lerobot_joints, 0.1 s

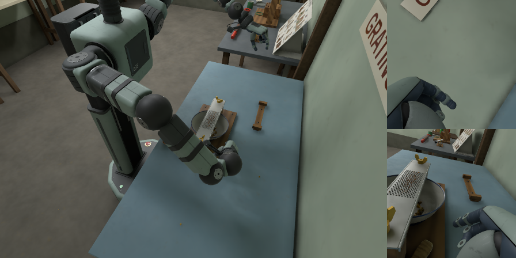R joints 97 18 6 55 -61 -50 -21, 511 -142 83, -51 25 -82, 44 90 0, 59, tips 13 -9 103, 13 88 104, 5 36 63, -9 33 55. L joints 163 52 -5 110 -4 2 -60, 559 347 271, 40 -11 -91, -88 24 -42, 25, tips 12 -13 105, 13 -65 105, 5 -36 62, -9 -34 56. Torso joints 740. Base. Camera 574 -630 751, -22 63 -75, 94 34 1
{"right_j1.pos": 97.4, "right_j2.pos": 18.4, "right_j3.pos": 6.1, "right_j4.pos": 54.6, "right_j5.pos": -61.3, "right_j6.pos": -50.1, "right_j7.pos": -21.2, "right_grip.pos": 73, "right_thumb_x.pos": 12.8, "right_thumb_y.pos": -9.5, "right_thumb_z.pos": 103.3, "right_index_x.pos": 12.7, "right_index_y.pos": 88.1, "right_index_z.pos": 104.1, "right_middle_x.pos": 5.0, "right_middle_y.pos": 36.2, "right_middle_z.pos": 62.7, "right_ring_x.pos": -8.6, "right_ring_y.pos": 33.5, "right_ring_z.pos": 55.3, "left_j1.pos": 163.2, "left_j2.pos": 52.1, "left_j3.pos": -5.4, "left_j4.pos": 110.4, "left_j5.pos": -3.9, "left_j6.pos": 2.3, "left_j7.pos": -59.9, "left_grip.pos": 31, "left_thumb_x.pos": 12.4, "left_thumb_y.pos": -12.9, "left_thumb_z.pos": 104.6, "left_index_x.pos": 12.8, "left_index_y.pos": -65.2, "left_index_z.pos": 104.9, "left_middle_x.pos": 5.1, "left_middle_y.pos": -36.5, "left_middle_z.pos": 62.2, "left_ring_x.pos": -8.6, "left_ring_y.pos": -33.7, "left_ring_z.pos": 55.7, "t1.pos": 740.5, "forward.pos": 0.0, "left.pos": 0.0, "turn_left.pos": 0.0}

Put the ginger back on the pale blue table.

{"right_j1.pos": 95.6, "right_j2.pos": 16.8, "right_j3.pos": 3.3, "right_j4.pos": 56.9, "right_j5.pos": -60.8, "right_j6.pos": -45.3, "right_j7.pos": -24.4, "right_grip.pos": 72, "right_thumb_x.pos": 12.7, "right_thumb_y.pos": -8.9, "right_thumb_z.pos": 103.5, "right_index_x.pos": 12.7, "right_index_y.pos": 87.4, "right_index_z.pos": 104.7, "right_middle_x.pos": 5.0, "right_middle_y.pos": 36.4, "right_middle_z.pos": 62.2, "right_ring_x.pos": -8.6, "right_ring_y.pos": 33.4, "right_ring_z.pos": 55.2, "left_j1.pos": 163.2, "left_j2.pos": 52.1, "left_j3.pos": -5.4, "left_j4.pos": 110.4, "left_j5.pos": -3.9, "left_j6.pos": 2.3, "left_j7.pos": -59.9, "left_grip.pos": 31, "left_thumb_x.pos": 12.3, "left_thumb_y.pos": -12.9, "left_thumb_z.pos": 104.5, "left_index_x.pos": 12.4, "left_index_y.pos": -65.4, "left_index_z.pos": 105.0, "left_middle_x.pos": 5.1, "left_middle_y.pos": -36.5, "left_middle_z.pos": 61.6, "left_ring_x.pos": -8.7, "left_ring_y.pos": -33.7, "left_ring_z.pos": 55.3, "t1.pos": 740.5, "forward.pos": -0.1, "left.pos": 0.0, "turn_left.pos": 0.0}
